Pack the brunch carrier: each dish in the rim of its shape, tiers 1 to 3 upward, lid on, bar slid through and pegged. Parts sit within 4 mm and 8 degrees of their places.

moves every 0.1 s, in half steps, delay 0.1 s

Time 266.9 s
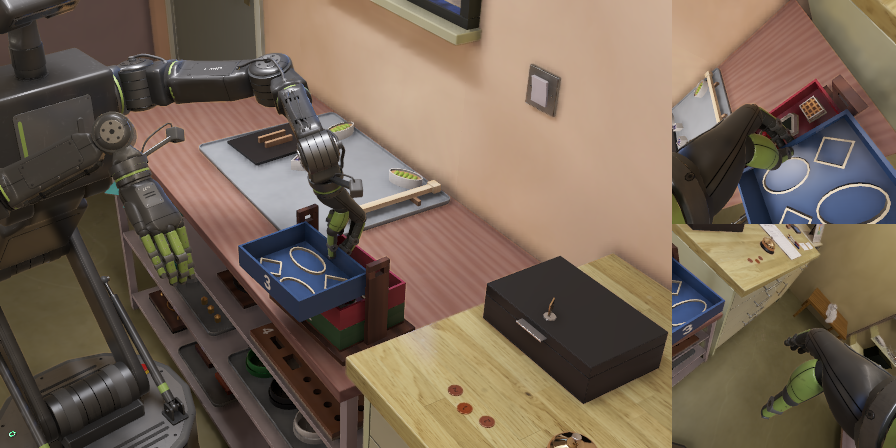C532 R427711553500600501564501423096t515488623i521606624m504606625r487607622l472604602e341687551 L500741602472594479424466444001t515461624i524445626m506444625r490458556l478459551e466680670

L540496529
L539498531
L539498531
L536498529
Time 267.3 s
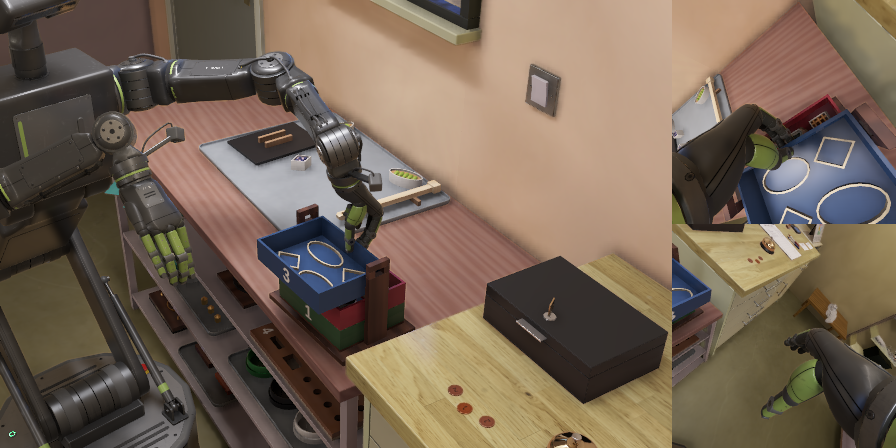C532 R427711553500600501564501423096t515488623i521606624m504606625r487607622l472604602e341687551 L509742608472594479425466444001t515461624i524445626m506444625r490458556l478459551e467680673

L531496522
L521496518
L512498511
L504498505
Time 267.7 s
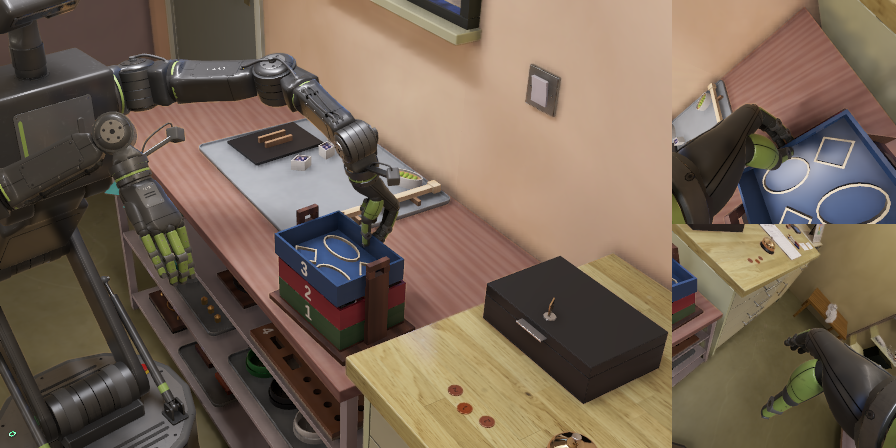C532 R427711553500600501564501423096t515488623i521606624m504606625r487607622l472604602e341687551 L516742614472594480425466444001t515461624i524445626m506444625r490458556l478459551e468682674

L499496502
hold
hold
hold
